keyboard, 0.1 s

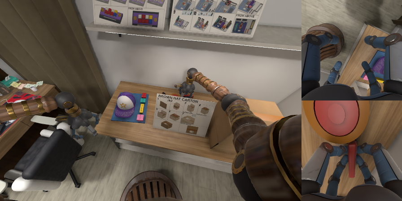R 330 871 746, 0 100 0, 67 0 74, 26, tips 0 -22 177, 24 3 177, 3 23 176, -20 -3 176. L -408 720 331, 1 100 -7, -83 5 56, 100, tips 0 60 179, 60 0 179, 0 -60 179, -60 0 179. Base. Camera 908, 0 78 62, 100 0 0

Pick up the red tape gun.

R> r9 x15
